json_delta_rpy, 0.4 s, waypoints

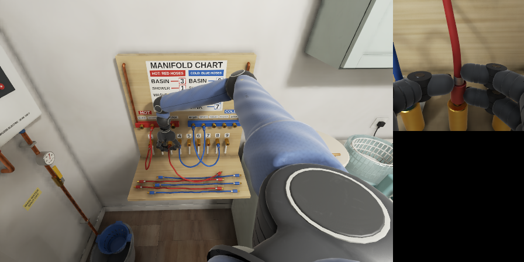R 834 -605 158, 11 -12 -99, 78 63 1, 8, tips 0 -17 159, 15 11 160, -15 17 161. Base. Head -48 37. Camera 116 -74 967, 53 -59 -60, -74 -67 0

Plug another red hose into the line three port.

{"arm": {"position": {"x": 7.9, "y": -8.7, "z": 0.3}, "rotation": {"roll": -0.7, "pitch": -0.1, "yaw": -0.6}, "grip": 0.00, "thumb": {"thumb_x": 0.0, "thumb_y": 15.0, "thumb_z": -9.0}, "index": {"index_x": 0.0, "index_y": -12.0, "index_z": -7.0}, "middle": {"middle_x": 0.0, "middle_y": -14.0, "middle_z": -8.0}}, "base": {"forward": -0.1, "left": 0.2, "turn_left": 0.0}, "head": {"pan": 0.4, "tilt": 0.1}}
